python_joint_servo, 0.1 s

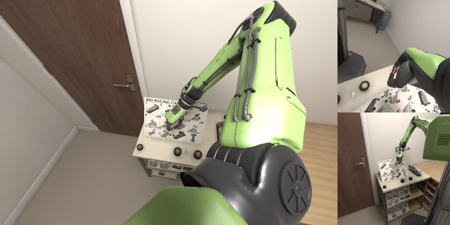R joints -55 124 113 23 54, 362 -281 287, 0 0 -100, 15 99 0, 25, tips 14 19 124, 14 74 125, 7 45 63, -10 43 55. Torso joints 904. Base. Head -38 52. Camera 109 -47 852, 49 -38 -79, -61 -79 0
arm.servo_j([-0.953, 2.157, 1.964, 0.398, 0.940])
arm.gripper.move(0.025)
arm.move_thumb(0.014, 0.019, 0.124)
arm.move_index(0.014, 0.074, 0.125)
arm.move_middle(0.007, 0.045, 0.063)
arm.move_ring(-0.010, 0.043, 0.055)
torso.move(0.904)
base.move(0.000, 0.000, 0.000)
head.move(-0.662, 0.909)

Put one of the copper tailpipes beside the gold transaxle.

arm.servo_j([-0.954, 2.154, 1.961, 0.400, 0.938])
arm.gripper.move(0.010)
arm.move_thumb(0.015, 0.040, 0.120)
arm.move_index(0.018, 0.053, 0.120)
base.move(0.000, 0.000, -0.049)
